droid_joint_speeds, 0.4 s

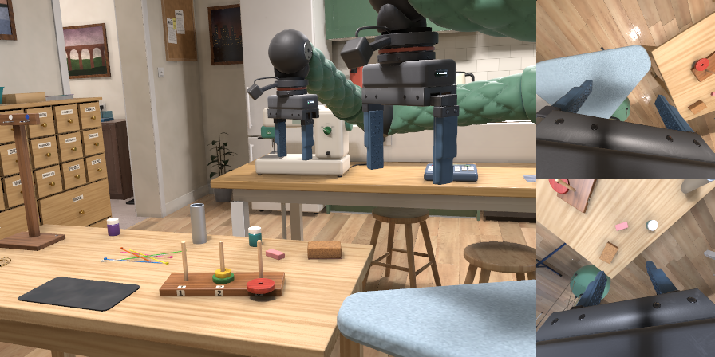R joints 67 65 -49 105 85 -111 22, 723 -486 217, 0 0 -100, 23 -97 0, 70. L joints 93 23 -78 89 -88 103 -114, 823 -10 266, 0 0 -100, 0 -100 0, 110. Torso joints 581. Camera 1224 469 380, -41 -89 -20, -90 43 -5

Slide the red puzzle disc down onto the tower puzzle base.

[0.37, -0.30, -0.53, -0.23, -0.03, 0.17, -0.05, 0.36, 0.00, -0.01, 0.00, -0.01, 0.00, 0.00, 0.00, 0.00, -0.003]
